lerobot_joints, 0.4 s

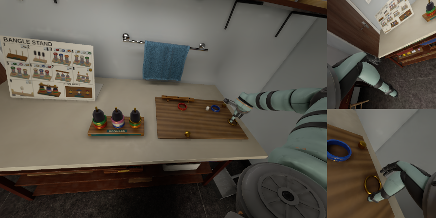R joints 84 113 -119 83 -124 50 -94, 319 -758 44, 0 -2 -100, 1 -100 2, 69, tips 12 -2 104, 18 80 105, 3 80 105. L joints -24 84 79 131 134 -112 69, 337 399 306, 0 0 -100, -100 0 0, 81, tips 13 10 103, 18 -89 104, 3 -90 105. Torso joints 161. Base. Head -37 31. Camera 187 -55 521, 55 -51 -66, -58 -80 14
{"right_j1.pos": 84.5, "right_j2.pos": 112.7, "right_j3.pos": -118.9, "right_j4.pos": 83.0, "right_j5.pos": -124.3, "right_j6.pos": 49.5, "right_j7.pos": -93.6, "right_grip.pos": 85, "right_thumb_x.pos": 12.3, "right_thumb_y.pos": -1.5, "right_thumb_z.pos": 104.4, "right_index_x.pos": 18.0, "right_index_y.pos": 79.6, "right_index_z.pos": 105.3, "right_middle_x.pos": 2.9, "right_middle_y.pos": 79.6, "right_middle_z.pos": 105.0, "left_j1.pos": -24.0, "left_j2.pos": 83.8, "left_j3.pos": 78.9, "left_j4.pos": 131.2, "left_j5.pos": 133.8, "left_j6.pos": -111.9, "left_j7.pos": 68.8, "left_grip.pos": 100, "left_thumb_x.pos": 12.8, "left_thumb_y.pos": 10.3, "left_thumb_z.pos": 103.3, "left_index_x.pos": 17.8, "left_index_y.pos": -89.1, "left_index_z.pos": 104.3, "left_middle_x.pos": 3.4, "left_middle_y.pos": -89.5, "left_middle_z.pos": 105.2, "t1.pos": 161.3, "forward.pos": 0.0, "left.pos": 0.0, "turn_left.pos": 0.0, "pan.pos": -36.8, "tilt.pos": 31.0}

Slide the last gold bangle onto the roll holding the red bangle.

{"right_j1.pos": 84.6, "right_j2.pos": 112.9, "right_j3.pos": -118.7, "right_j4.pos": 83.5, "right_j5.pos": -124.8, "right_j6.pos": 50.0, "right_j7.pos": -93.4, "right_grip.pos": 85, "right_thumb_x.pos": 12.3, "right_thumb_y.pos": -2.2, "right_thumb_z.pos": 104.4, "right_index_x.pos": 17.9, "right_index_y.pos": 79.8, "right_index_z.pos": 105.2, "right_middle_x.pos": 2.9, "right_middle_y.pos": 79.8, "right_middle_z.pos": 105.0, "left_j1.pos": -24.0, "left_j2.pos": 83.8, "left_j3.pos": 78.9, "left_j4.pos": 131.2, "left_j5.pos": 133.8, "left_j6.pos": -111.9, "left_j7.pos": 68.8, "left_grip.pos": 100, "left_thumb_x.pos": 12.8, "left_thumb_y.pos": 10.3, "left_thumb_z.pos": 103.3, "left_index_x.pos": 17.8, "left_index_y.pos": -89.1, "left_index_z.pos": 104.3, "left_middle_x.pos": 3.4, "left_middle_y.pos": -89.5, "left_middle_z.pos": 105.2, "t1.pos": 161.3, "forward.pos": -0.1, "left.pos": 0.0, "turn_left.pos": 0.0, "pan.pos": -36.7, "tilt.pos": 31.0}
